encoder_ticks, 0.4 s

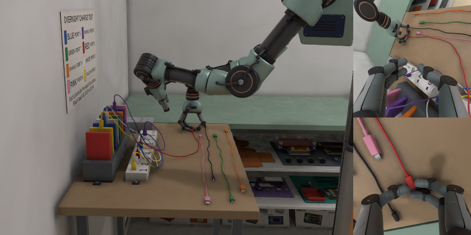R joints 34 -6 39 -5 -74 -2, 569 -172 859, 0 0 -100, 99 12 0, 2, tips 0 -12 129, 12 12 131, -12 3 128. L joints 28 5 71 51 -95 -49, 575 111 1046, 5 -72 -69, -58 54 -60, 19, tips 0 19 146, 12 -18 146, -12 -18 146. Torso joints 909. Base. Camera -5 1410 1398, 37 -89 -27, -92 -38 1
2438,1975,2496,1986,1207,2027,2,0,-12,129,12,12,131,-12,3,128,2363,2108,2860,2629,971,1491,19,0,19,146,12,-18,146,-12,-18,146,909,0,0,2048

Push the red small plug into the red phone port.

2409,1960,2598,1972,1133,2028,0,0,-6,126,12,3,126,-12,3,129,2384,2088,2826,2609,984,1484,20,0,19,146,12,-18,147,-12,-18,147,908,0,0,2048
